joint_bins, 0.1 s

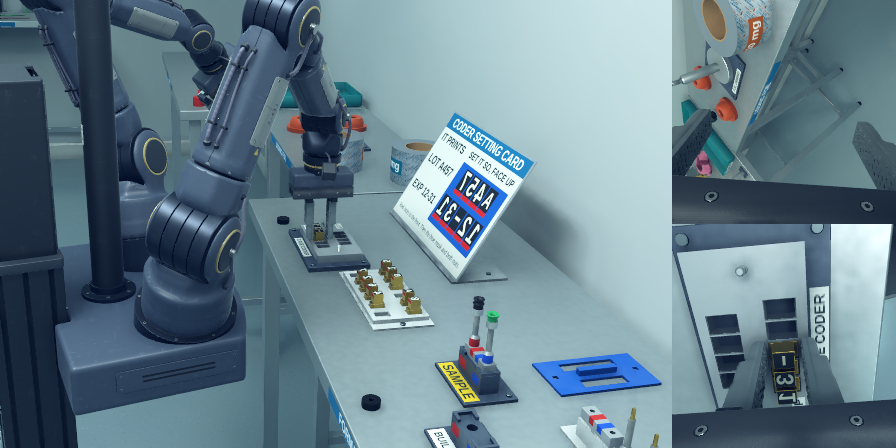R joints -41 33 -5 109 -17 52 -29, 360 1 40, 0 0 -100, -98 21 0, 26. L joints 40 -27 18 127 -33 29 100, 349 409 208, 58 41 -71, -74 -11 -66, 110. Torso joints 479. Base. Camera -262 -1289 602, 42 83 -36, 90 -44 4

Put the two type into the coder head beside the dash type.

128 123 129 126 129 135 127 61 128 128 128 128 128 128 128 255 128 128 128 128
